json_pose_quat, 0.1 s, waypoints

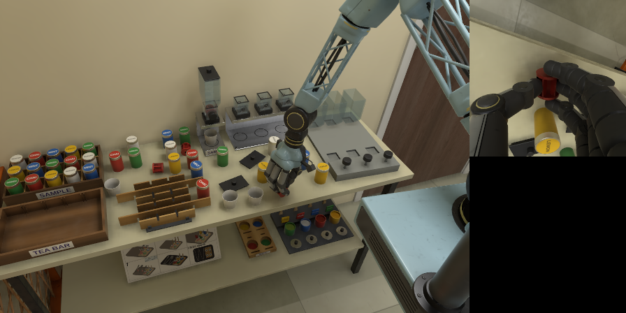R 547 261 54, -7 13 -99, -40 90 14, 17, tips 0 -19 175, 30 3 176, 0 21 179, -30 7 176. Base. Camera -281 600 962, 73 -15 -66, -19 -98 1
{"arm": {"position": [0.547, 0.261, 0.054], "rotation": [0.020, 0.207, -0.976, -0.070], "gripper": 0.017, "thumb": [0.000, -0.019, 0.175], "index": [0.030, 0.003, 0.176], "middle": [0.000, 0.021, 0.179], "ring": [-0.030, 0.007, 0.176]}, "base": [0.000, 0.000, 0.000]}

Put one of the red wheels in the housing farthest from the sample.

{"arm": {"position": [0.557, 0.255, 0.071], "rotation": [0.019, 0.207, -0.976, -0.066], "gripper": 0.003, "thumb": [0.000, -0.014, 0.173], "index": [0.030, 0.001, 0.176], "middle": [0.000, 0.014, 0.177]}}
